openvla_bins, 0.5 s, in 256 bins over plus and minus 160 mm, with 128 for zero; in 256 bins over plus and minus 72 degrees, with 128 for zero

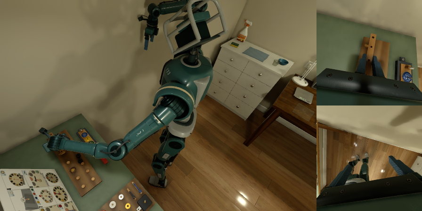R -62 -413 1104, -18 63 75, 29 -70 66, 110. L -583 209 942, -52 17 84, 71 -46 54, 17. Base. Camera 1810, 11 -67 -73

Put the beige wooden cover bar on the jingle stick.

128 128 128 128 128 128 255 198 102 137 128 128 128 21 128 128 128
